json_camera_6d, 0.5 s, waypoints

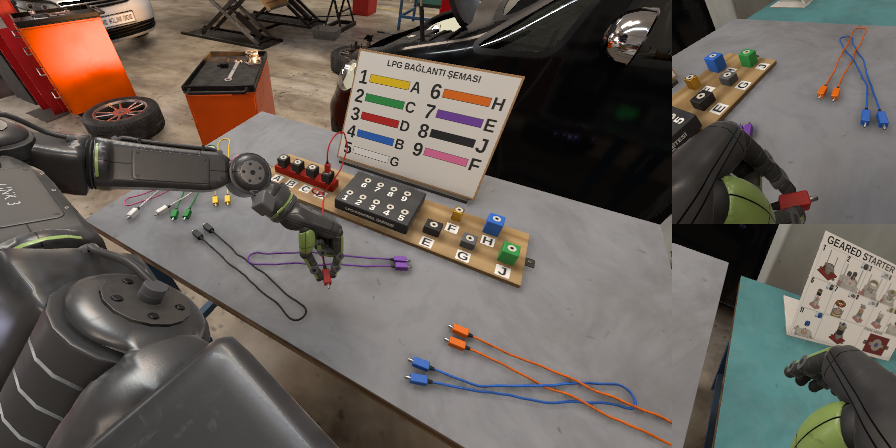R 608 231 250, -11 59 80, 78 -44 43, 96, tips 15 -12 123, 21 106 124, 4 106 125, -13 107 122, -28 104 102. L -16 89 567, 12 94 32, -96 19 -19, 3, tips 15 -33 125, 16 -56 126, 7 -45 62, -10 -42 56, -22 -42 51. Base. Head 42 45. Camera 1377, 0 -70 -71
{"right": {"position": [0.608, 0.231, 0.250], "rotation": [-0.611, -0.673, 0.417, 0.784, -0.445, 0.432], "gripper": 0.096, "thumb": [0.015, -0.012, 0.123], "index": [0.021, 0.106, 0.124], "middle": [0.004, 0.106, 0.125], "ring": [-0.013, 0.107, 0.122], "little": [-0.028, 0.104, 0.102]}, "left": {"position": [-0.016, 0.089, 0.567], "rotation": [0.242, 0.284, -0.928, -0.962, 0.192, -0.193], "gripper": 0.003, "thumb": [0.015, -0.033, 0.125], "index": [0.016, -0.056, 0.126], "middle": [0.007, -0.045, 0.062], "ring": [-0.010, -0.042, 0.056], "little": [-0.022, -0.042, 0.051]}, "base": [0.000, 0.000, 0.000], "head": [0.726, 0.790]}

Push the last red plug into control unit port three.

{"right": {"position": [0.609, 0.230, 0.251], "rotation": [-0.611, -0.673, 0.417, 0.784, -0.445, 0.432], "gripper": 0.096, "thumb": [0.015, -0.012, 0.123], "index": [0.021, 0.106, 0.124], "middle": [0.004, 0.106, 0.125], "ring": [-0.013, 0.107, 0.122], "little": [-0.028, 0.104, 0.102]}, "left": {"position": [0.026, 0.033, 0.590], "rotation": [0.466, 0.490, -0.737, -0.881, 0.336, -0.333], "gripper": 0.000, "thumb": [0.017, -0.048, 0.119], "index": [0.019, -0.041, 0.120], "middle": [0.006, -0.045, 0.062], "ring": [-0.011, -0.044, 0.056], "little": [-0.021, -0.042, 0.051]}, "base": [0.000, 0.000, 0.000], "head": [0.723, 0.790]}
